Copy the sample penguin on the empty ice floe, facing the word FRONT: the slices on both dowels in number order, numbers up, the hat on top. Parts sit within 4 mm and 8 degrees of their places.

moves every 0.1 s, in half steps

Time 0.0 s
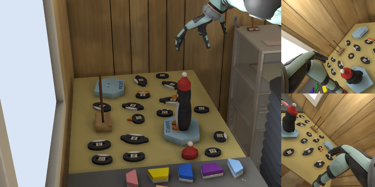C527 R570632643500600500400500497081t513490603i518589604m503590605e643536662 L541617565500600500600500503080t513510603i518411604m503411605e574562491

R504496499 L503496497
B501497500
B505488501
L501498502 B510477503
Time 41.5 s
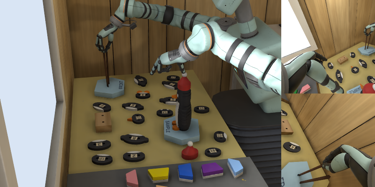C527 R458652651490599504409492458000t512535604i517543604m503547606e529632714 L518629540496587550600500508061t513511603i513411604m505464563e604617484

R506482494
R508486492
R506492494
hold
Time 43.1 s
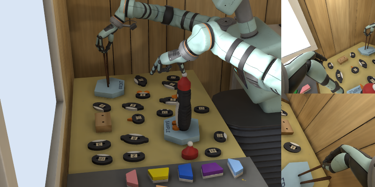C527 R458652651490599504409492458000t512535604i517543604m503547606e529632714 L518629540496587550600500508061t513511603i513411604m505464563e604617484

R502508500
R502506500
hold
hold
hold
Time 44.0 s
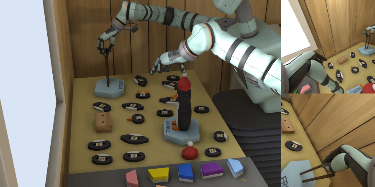C527 R460656652490599504409492459000t512535604i517543604m503547606e530634716 L518629540496587550600500508061t513511603i513411604m505464563e604617484

hold
R502500500
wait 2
R502498502t501506498
Rt501501499i500501500m501500499
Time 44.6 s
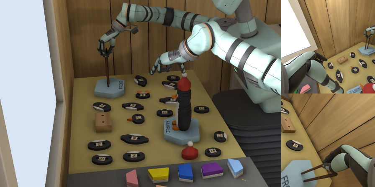C527 R460657651490599504409492458000t512535604i517543604m503547606e530635716 L518629540496587550600500508061t513511603i513411604m505464563e604617484

Rt500492501i500510501m500507500
Rt500486501i500515501m500510500
R502492500t500486501i500516501m500511500
R502486500i500510500m501507499
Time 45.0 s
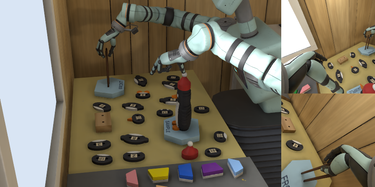C527 R460657651490599504409492458020t512524605i518556605m503556606e530634716 L518629540496587550600500508061t513511603i513411604m505464563e604617484

R502470500i500504500
R502456500
R502458502i500499500
R504468502i500499500
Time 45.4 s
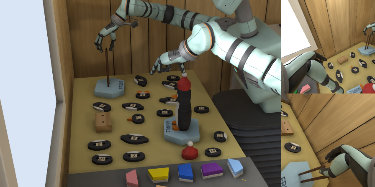C527 R460650651490599504409492458027t513520605i518560605m504560605e529631715 L518629540496587550600500508061t513511603i513411604m505464563e604617484

R504480500m500499500
R502492500
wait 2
R502496502
Rt500497501i500505501m500497499
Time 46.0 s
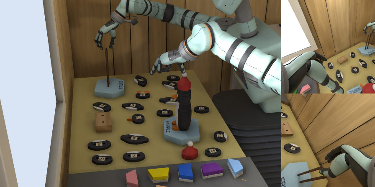C527 R460647651490599504409492458027t512519605i518559605m504559605e529630714 L518629540496587550600500508061t513511603i513411604m505464563e604617484

Rt500488502i499514502m500486489
Rt500478500i497522500m501479474
Rt501475498i496522498m501482466
Rt500481497i496516497m501492474
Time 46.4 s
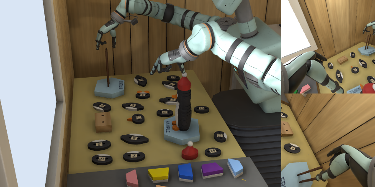C527 R460647651490599504409492458047t513500606i515580606m505538580e529630714 L518629540496587550600500508061t513511603i513411604m505464563e604617484

Rm501499484
Rt500496499m500500492
hold
R504498500498498500500t500502501i500498501m500500498
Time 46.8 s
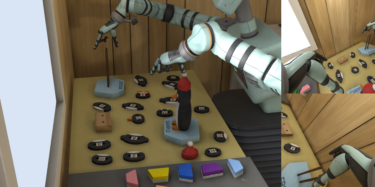C527 R460647651490599504409492458060t513490603i513588604m505536563e529630714 L518629540496587550600500508061t513511603i513411604m505464563e604617484

R516506494492492496500t500504501i500496501
R530516487486486492500t500502501i500498501
R548532481478478484500
R563546477473472477500i500501500
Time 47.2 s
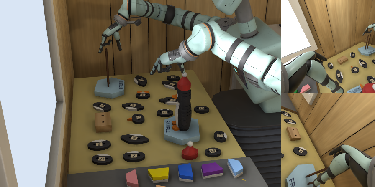C527 R466652648496600493414494450056t513493604i513586605m505537562e531633718 L518629540496587550600500508061t513511603i513411604m505464563e604617484

R570562482471470475500
R574574490473472475500
R572580496475472473500
R568586498477470469500
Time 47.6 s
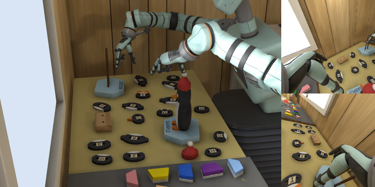C527 R482667644517595475425496434057t513492604i513586605m505537562e538644725 L518629540496587550600500508061t513511603i513411604m505464563e604617484

R564590495477468465500
R558590493475468463500
R546586495479474470500
R534574497487480478500
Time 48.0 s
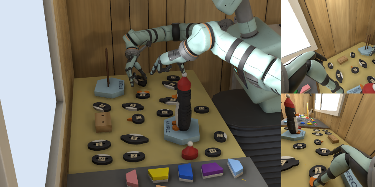C527 R495687642545582466441499419057t513492604i513586605m505537562e541659726 L518629540496587550600500508061t513511603i513411604m505464563e604617484

R522552498494488486500
R510530500498496492500
R506514500
R502504500500500500500
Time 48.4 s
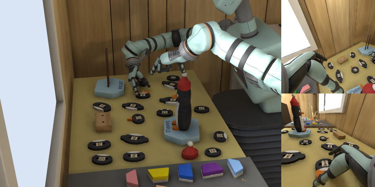C527 R498695642553578466446500416057t513492604i513586605m505537562e541665724 L518629540496587550600500508061t513511603i513411604m505464563e604617484

hold
hold
hold
R502508500500498500500
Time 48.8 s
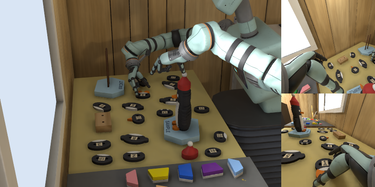C527 R497696642553578466446500416057t513492604i513586605m505537562e541665724 L518629540496587550600500508061t513511603i513411604m505464563e604617484

R500520500
R500516500
R502506500
hold
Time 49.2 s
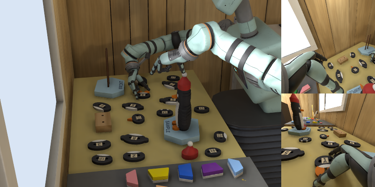C527 R497699642554578467447500415057t513492604i513586605m505537562e541667723 L518629540496587550600500508061t513511603i513411604m505464563e604617484

hold
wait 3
Rt500507500i500494500
Rt500512500i500489500
Rt500504501i500498501
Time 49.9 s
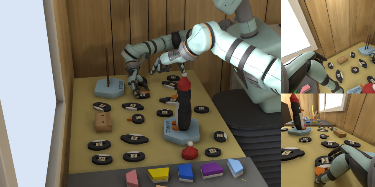C527 R497699642553578467447500415045t513500604i513578605m505537562e541667723 L518629540496587550600500508061t513511603i513411604m505464563e604617484

Rt500508501i500494501m500500498
Rt500511501i500489501m500500497
Rt500512500
R502498500m500500497
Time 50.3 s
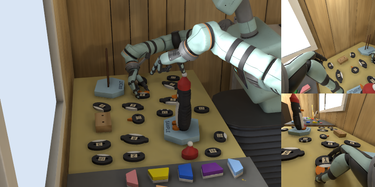C527 R497699642553578467447500415042t513502605i512577606m505537560e541667723 L518629540496587550600500508061t513511603i513411604m505464563e604617484

hold
Rm500500497
hold
hold
Rm500500498
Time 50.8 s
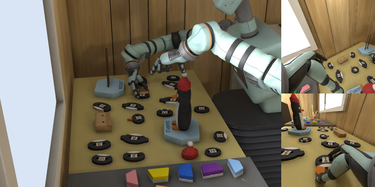C527 R497699642553578467447500415041t513503605i512577606m505537556e541667723 L518629540496587550600500508061t513511603i513411604m505464563e604617484

R502492500
R500474502
R498450508500504500500m500500498
R492424520500518500500
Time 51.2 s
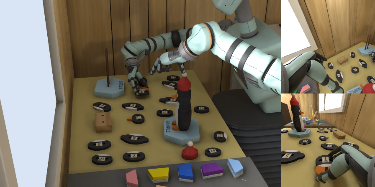C527 R497694642553578466446501416041t513503605i512577606m505537554e541664724 L518629540496587550600500508061t513511603i513411604m505464563e604617484

R481406534500532500500
R471402549500546502500
R465406557500556500500
R461410555498560500500
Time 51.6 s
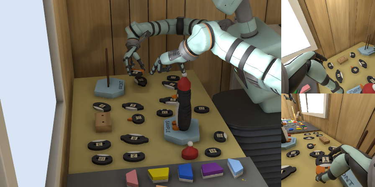C527 R490674652539578451421501439041t513503605i512577606m505537553e548650734 L518629540496587550600500508061t513511603i513411604m505464563e604617484

R457414549498560500500
R455420543500560500500
R453426537500560500500
R453432533500558502500
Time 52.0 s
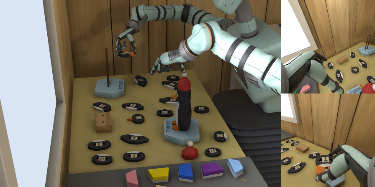C527 R479656661513578438402501480041t513503605i512577606m505537553e554636738 L518629540496587550600500508061t513511603i513411604m505464563e604617484

R453440531500558502500
R449448533500558500500
R443458533502558500500
R445470527502554502500
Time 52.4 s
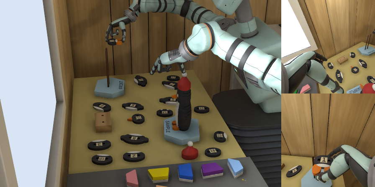C527 R467645669486578439403501523034t513508605i512572606m505537553e552630736 L518629540496587550600500508061t513511603i513411604m505464563e604617484

R454480519502546502500t501506499i501494499m500501499
R470494505502532502500t501505499i501495499
R486502496502518502500t500494499i500505499m500500509
Rt499491500i499508500m500499510
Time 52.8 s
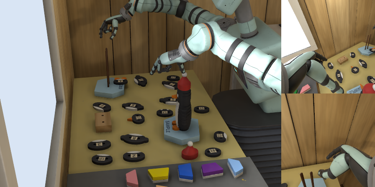C527 R459643671471578444412500547026t514513604i513567606m505537554e547630732 L518629540496587550600500508061t513511603i513411604m505464563e604617484

R502500498500502500500
hold
R502498500
hold
hold
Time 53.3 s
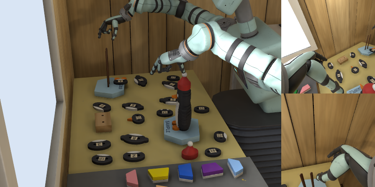C527 R459644671470578445412500547038t512505605i512574606m505537562e547630732 L518629540496587550600500508061t513511603i513411604m505464563e604617484

hold
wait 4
R510512512502488500500t500493500i500507500
R515526524504476498500t500487499i500513499
R521536532506468498500
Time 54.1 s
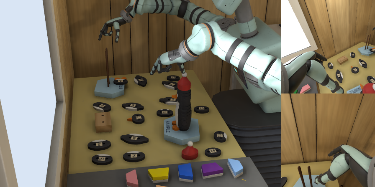C527 R461648674478579443407500536051t512496604i512584605m505537562e550631734 L518629540496587550600500508061t513511603i513411604m505464563e604617484

R523542537506464498500i501506499
R523542537506462498500
R523540537506464498500
R523540537508464500500
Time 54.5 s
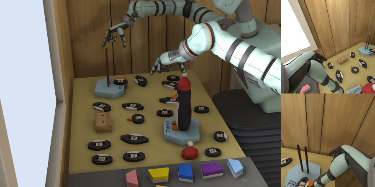C527 R466658682494582443400500510057t512492604i513587605m505537562e557632739 L518629540496587550600500508061t513511603i513411604m505464563e604617484

R523542535508462500500
R525544537508460500500
R529548541508458500500
R533552547510452500500
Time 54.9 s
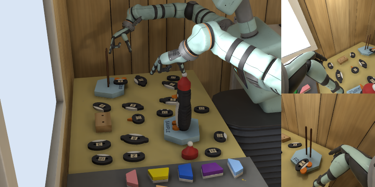C527 R473669690511586449402500479057t512492604i513587605m505537562e560635741 L518629540496587550600500508061t513511603i513411604m505464563e604617484

R537554551510448502500
R539558551510444504500
R539558545510442504500
R530546517510450504500
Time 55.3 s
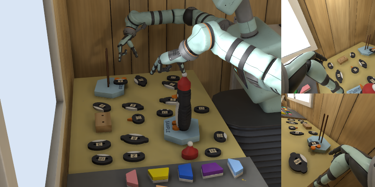C527 R481682701526589463419499441057t512492604i513587605m505537562e560643741 L518629540496587550600500508061t513511603i513411604m505464563e604617484

R514532482508460504500
R495516444506470504500
R482502416504480502500
R474494395502488502500
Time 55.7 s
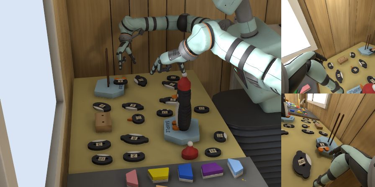C527 R479685687531591472432500426057t512492604i513587605m505537562e552649737 L518629540496587550600500508061t513511603i513411604m505464563e604617484

R470492389502492502500
R470498397
R476504413500498502500
R485512444500498502500
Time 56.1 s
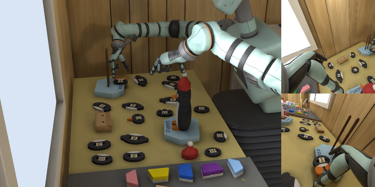C527 R472686667531591474435500424057t512492604i513587605m505537562e540653727 L518629540496587550600500508061t513511603i513411604m505464563e604617484

R493516472e482508480
R498510490
hold
hold
hold
